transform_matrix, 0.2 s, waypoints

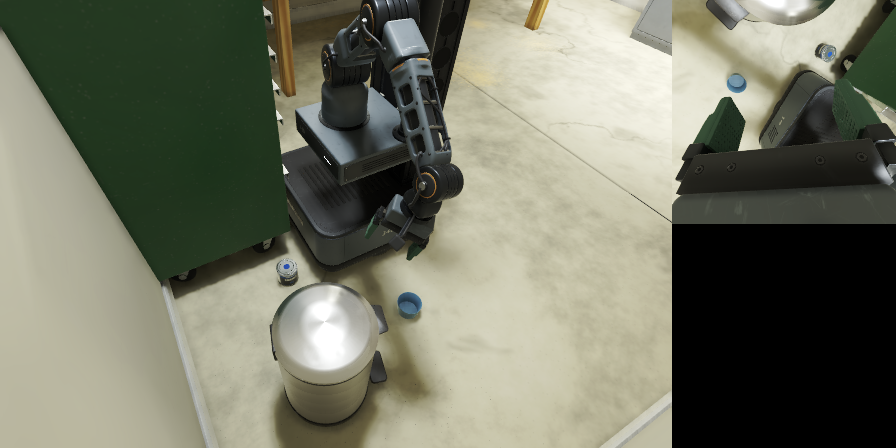R 208 484 519, 32 -17 -93, 64 -69 34, 94. Camera 575 895 1198, -31 -57 -76, -88 47 1
matrix: 0.697 0.642 0.320 0.208 0.708 -0.686 -0.167 0.484 0.112 0.343 -0.933 0.519; gripper: 0.094

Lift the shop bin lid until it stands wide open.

matrix: 0.592 0.678 0.437 0.217 0.792 -0.591 -0.155 0.498 0.153 0.438 -0.886 0.496
